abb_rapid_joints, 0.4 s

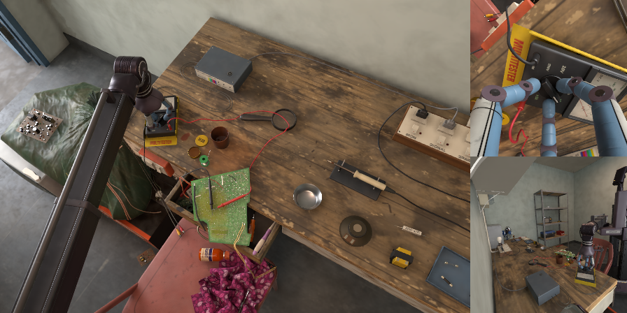R joints -67 276 276 -2 -91 -1, 441 908 49, 4 -3 -100, 36 93 -1, 25, tips 0 -21 147, 17 10 146, -18 11 147. Torso joints 594. Camera 631 169 1059, 2 47 -88, 97 -22 -10
MoveAbsJ [-67.3,276.1,276.0,-2.5,-90.7,-1.5], vmax, fine, tool0;
g_MoveTo 25.3;
Set_thumb [0.0,-21.1,146.8];
Set_index [17.4,9.9,145.9];
Set_middle [-18.0,10.5,146.7];
Set_torso [593.9];

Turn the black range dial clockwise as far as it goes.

MoveAbsJ [-67.3,275.9,275.8,-2.6,-90.8,-1.5], vmax, fine, tool0;
g_MoveTo 25.6;
Set_index [18.6,10.3,147.0];
Set_middle [-17.9,10.5,146.7];
Set_torso [596.0];
